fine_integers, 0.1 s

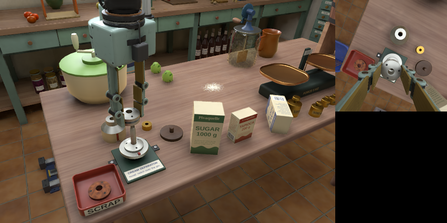R 888 -255 164, -2 -2 -100, -31 95 -1, 53. Camera 1420 -435 555, -72 40 -57, 48 88 2
88777,-25546,16423,4893,-30851,205,5350

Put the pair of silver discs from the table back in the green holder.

89050,-24984,16114,4905,-30923,71,4449
